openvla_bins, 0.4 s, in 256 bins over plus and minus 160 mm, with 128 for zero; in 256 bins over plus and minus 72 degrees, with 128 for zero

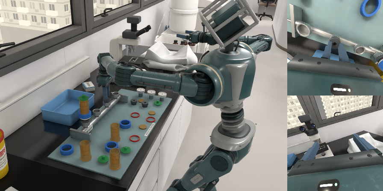R 259 -409 1860, -81 -28 51, 58 -36 73, 110. L -201 0 1520, -2 89 46, -22 44 -87, 23. Base. Camera 1662, 3 -89 -45

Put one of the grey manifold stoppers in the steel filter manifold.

128 128 128 128 128 128 255 128 136 132 128 128 128 52 128 128 128
